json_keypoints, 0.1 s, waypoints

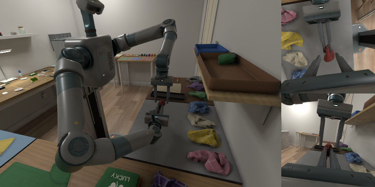R 489 -45 906, 1 100 0, 100 -1 0, 12. L 490 -15 927, 0 1 -100, -100 0 0, 64. Camera 591 -769 1377, -27 85 -46, 96 28 -5
{"right": {"points": [488.6, -165.2, 906.2, 473.1, -45.2, 905.6, 505.4, -45.3, 905.6]}, "left": {"points": [490.3, -16.0, 1046.7, 448.5, -15.5, 926.7, 532.3, -15.3, 926.8]}}

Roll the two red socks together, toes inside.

{"right": {"points": [489.0, -164.8, 905.9, 474.0, -44.8, 905.8, 503.8, -44.8, 905.9]}, "left": {"points": [489.2, -11.9, 1086.7, 442.9, -11.8, 966.7, 535.7, -11.4, 966.8]}}
